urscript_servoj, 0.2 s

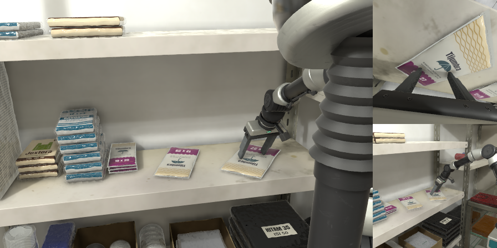R joints 30 33 28 91 -11 29 -10, 681 -77 1121, 52 7 -85, -15 99 -1, 85. Torso joints 281. Camera -356 350 1602, 94 -16 -31, -18 -98 -2
servoj([0.5321, 0.5722, 0.4902, 1.5921, -0.1996, 0.5092, -0.1800])
rq_move(86)
set_torso([0.281])

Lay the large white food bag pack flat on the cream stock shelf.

servoj([0.6010, 0.6606, 0.6438, 1.5132, -0.2108, 0.5827, -0.3698])
